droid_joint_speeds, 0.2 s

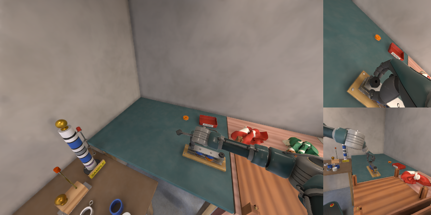R joints 67 54 -86 107 36 -71 81, 566 -205 873, -1 1 -100, 95 -30 -1, 39, tips 15 20 124, 23 74 126, 6 74 125, -10 41 65, -22 39 59. Torso joints 713. Base. Camera 141 -6 1453, 82 -1 -57, -2 -100 0

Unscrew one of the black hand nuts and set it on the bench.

[-0.12, -0.62, 0.26, -0.36, -0.02, -1.54, 1.63, 0.60, 0.000, 0.000, 0.000, 0.000, 0.000, 0.000, 0.000, 0.000, 0.000, 0.000, 0.000, 0.000, 0.005, -0.001, 0.003, -0.001, 0.000, 0.000, 0.00]
